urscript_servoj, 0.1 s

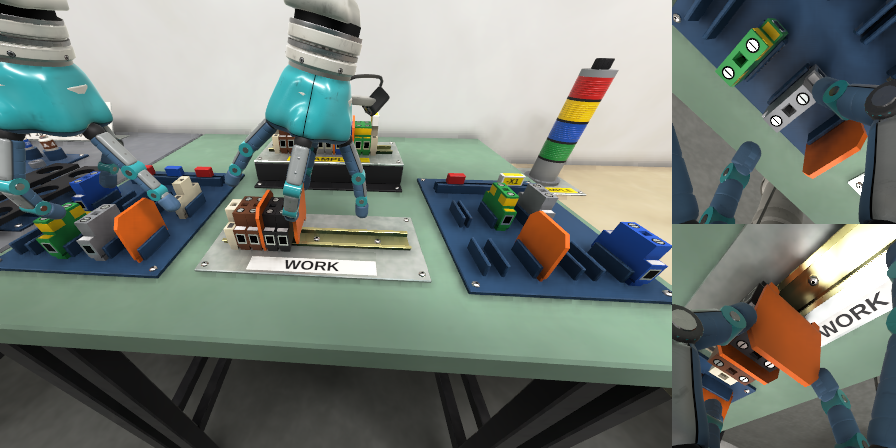R joints 108 15 -104 85 -66 47 77, 406 87 66, -1 24 -97, -100 -6 0, 51, tips 0 -31 123, 76 0 122, 0 34 123, -76 0 122. L joints 100 70 -110 126 -91 74 76, 362 316 78, -2 24 -97, 100 6 -1, 49, tips 0 32 123, 94 0 110, 0 -31 123, -96 0 109. Torso joints 454. Base. Head 7 36. Camera 163 11 206, 80 10 -59, 13 -99 0
servoj([1.8809, 0.2700, -1.8163, 1.4804, -1.1539, 0.8235, 1.3405]) # right
rq_move(151) # right
set_thumb([0.000, -0.031, 0.123]) # right
set_index([0.076, 0.000, 0.122]) # right
set_middle([0.000, 0.034, 0.123]) # right
set_ring([-0.076, 0.000, 0.122]) # right
servoj([1.7447, 1.2302, -1.9178, 2.2007, -1.5908, 1.2873, 1.3193]) # left
rq_move(155) # left
set_thumb([0.000, 0.032, 0.123]) # left
set_index([0.094, 0.000, 0.110]) # left
set_middle([0.000, -0.031, 0.123]) # left
set_ring([-0.096, 0.000, 0.109]) # left
set_torso([0.454])
set_base([0.000, 0.000, 0.0000])
set_head([0.1298, 0.6280])

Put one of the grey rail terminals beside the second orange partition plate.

servoj([1.8764, 0.2653, -1.8115, 1.4675, -1.1472, 0.8319, 1.3309]) # right
rq_move(181) # right
set_thumb([0.000, -0.005, 0.111]) # right
set_middle([0.000, -0.003, 0.104]) # right
servoj([1.7484, 1.2254, -1.9295, 2.1995, -1.5938, 1.2780, 1.3221]) # left
set_thumb([0.000, 0.031, 0.123]) # left
set_index([0.097, 0.000, 0.108]) # left
